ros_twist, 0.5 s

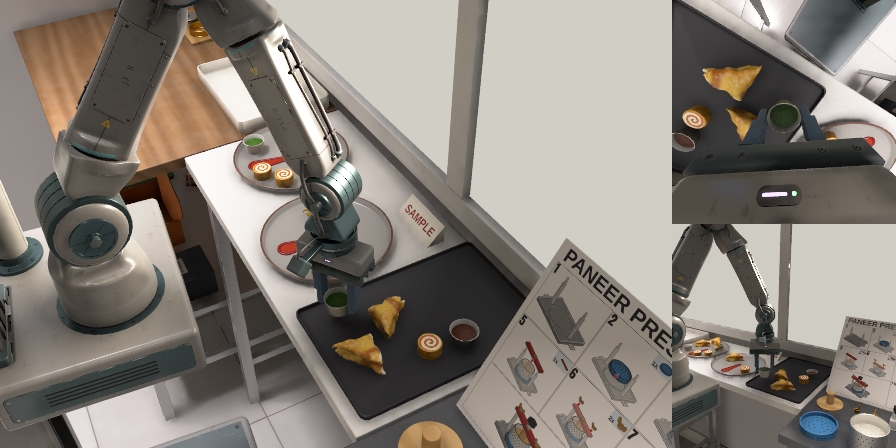R 392 -115 917, 0 0 -100, -64 77 0, 44. Base. Camera 136 -875 1768, 24 72 -65, 93 -36 -5

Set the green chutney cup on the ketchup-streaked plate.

twist: {linear: {x: 0.000, y: 0.001, z: 0.033}, angular: {x: 0.00, y: 0.00, z: 0.00}}
gripper: {position: 0.043}
cmd_vel: {linear: {x: 0.000, y: 0.000}, angular: {z: 0.000}}
